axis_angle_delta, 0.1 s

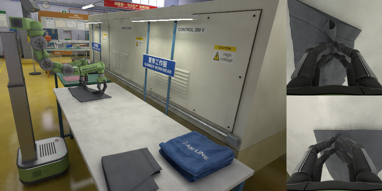R 602 -164 84, 7 0 -100, -99 -10 -7, 0, tips 18 -3 147, 18 11 147, -18 10 147, -18 -4 147. L 498 201 64, -10 -10 -99, 92 38 -13, 0, tips 18 4 147, 18 -11 148, -18 -10 147, -18 6 148. Base. Camera 35 -1884 667, 49 81 -33, 86 -51 5

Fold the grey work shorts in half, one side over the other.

right position: 1.8 0.1 -1.7; rotation: -0.14 0.83 0.54 1.9; thumb: 0.0 2.7 -1.8; index: 0.0 -3.9 -2.5; middle: 0.0 -3.8 -2.6; ring: 0.0 3.9 -2.9
left position: 0.9 0.1 -0.8; rotation: 0.41 0.61 0.68 3.0; thumb: 0.1 -2.9 -1.9; index: 0.0 4.1 -2.7; middle: 0.0 4.0 -2.7; ring: 0.0 -4.1 -3.0
base: 0.0 0.0 0.0
